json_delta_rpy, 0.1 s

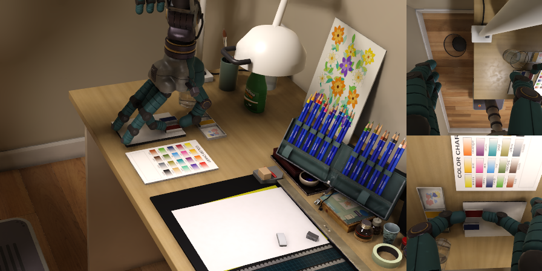R 679 -85 19, -4 0 -100, -100 -1 4, 41, tips 0 -37 208, 37 154 215, 0 32 210, -37 155 214. L 782 247 205, 0 0 -100, 0 -100 0, 202, tips 0 120 232, 37 -117 234, 0 -117 234, -37 -117 234. Camera -16 -1586 1030, 40 75 -53, 90 -43 7

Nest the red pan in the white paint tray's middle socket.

{"right": {"position": {"x": 2.8, "y": 0.7, "z": 7.0}, "grip": 0.19, "ring": {"ring_x": 0.0, "ring_y": -1.8, "ring_z": 1.4}}}
